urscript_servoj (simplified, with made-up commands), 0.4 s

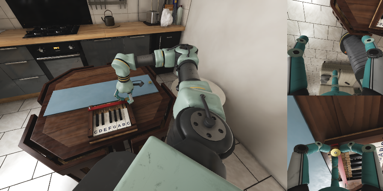R joints 95 72 -101 110 -122 100 89, 419 -409 810, 0 0 -100, -15 99 0, 28, tips 0 -23 131, 19 10 131, -19 10 131. L joints 122 24 -100 77 -106 125 -80, 523 136 1081, 0 0 -100, 0 -100 0, 142, tips 0 82 147, 71 -41 147, -71 -41 147. Torso joints 252. Base. Head -56 43. Camera 72 -71 1293, 41 -61 -68, -83 -56 0
right: servoj([1.6516, 1.2613, -1.7664, 1.9284, -2.1242, 1.7379, 1.5522])
right: rq_move(205)
right: set_thumb([0.000, -0.023, 0.131])
right: set_index([0.019, 0.010, 0.131])
right: set_middle([-0.019, 0.010, 0.131])
left: servoj([2.1308, 0.4222, -1.7376, 1.3519, -1.8500, 2.1737, -1.4017])
left: rq_move(0)
left: set_thumb([0.000, 0.082, 0.147])
left: set_index([0.071, -0.041, 0.147])
left: set_middle([-0.071, -0.041, 0.147])
set_torso([0.252])
set_base([0.000, 0.000, 0.0000])
set_head([-0.9779, 0.7493])

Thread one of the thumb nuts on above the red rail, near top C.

right: servoj([1.7186, 1.2571, -1.8499, 1.9371, -2.1032, 1.7042, 0.5548])
right: rq_move(202)
right: set_thumb([0.000, -0.023, 0.132])
right: set_index([0.020, 0.010, 0.132])
right: set_middle([-0.020, 0.011, 0.132])
set_base([0.000, 0.000, -0.0002])
